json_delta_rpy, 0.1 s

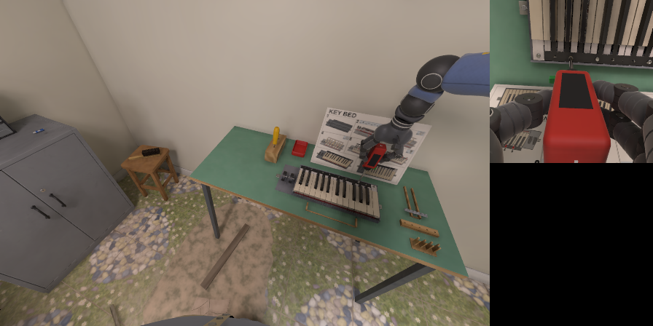R 798 -419 188, 17 -3 -99, 23 97 1, 35, tips 0 -28 176, 15 30 178, -15 30 178. Base. Camera 129 3 703, 71 14 -69, 19 -98 -1

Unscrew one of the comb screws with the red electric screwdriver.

{"arm": {"position": {"x": 0.0, "y": 0.0, "z": 0.4}, "grip": 0.13}}
